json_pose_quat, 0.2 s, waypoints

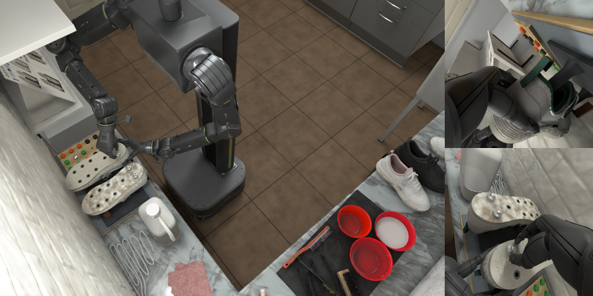R 398 0 194, -6 -1 -100, 79 61 -6, 11, tips 9 23 104, 14 55 105, 6 38 53, -9 36 47, -18 35 42. L 390 -29 125, 100 -4 7, 4 100 0, 66, tips 13 7 104, 18 -70 106, 4 -74 106, -10 -75 103, -22 -72 91. Base. Camera 463 710 1271, -32 -37 -87, -76 65 0
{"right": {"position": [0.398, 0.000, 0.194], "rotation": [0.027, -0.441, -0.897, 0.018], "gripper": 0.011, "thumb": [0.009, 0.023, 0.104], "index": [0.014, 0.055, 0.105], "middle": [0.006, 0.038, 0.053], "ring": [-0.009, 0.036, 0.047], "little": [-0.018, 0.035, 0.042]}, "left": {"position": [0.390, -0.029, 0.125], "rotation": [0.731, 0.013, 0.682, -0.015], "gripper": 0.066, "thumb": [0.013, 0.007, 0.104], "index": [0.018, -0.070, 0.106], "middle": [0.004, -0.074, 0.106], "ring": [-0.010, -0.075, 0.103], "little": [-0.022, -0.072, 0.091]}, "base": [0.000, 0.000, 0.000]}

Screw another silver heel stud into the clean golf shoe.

{"right": {"position": [0.413, -0.021, 0.217], "rotation": [0.024, -0.465, -0.885, 0.014], "gripper": 0.014, "thumb": [0.011, 0.019, 0.104], "index": [0.013, 0.059, 0.105], "middle": [0.005, 0.036, 0.059], "ring": [-0.009, 0.034, 0.052], "little": [-0.018, 0.034, 0.046]}, "left": {"position": [0.391, -0.029, 0.125], "gripper": 0.051, "thumb": [0.010, -0.026, 0.106], "index": [0.018, -0.050, 0.103], "middle": [0.004, -0.059, 0.103], "ring": [-0.009, -0.070, 0.103], "little": [-0.022, -0.069, 0.092]}}
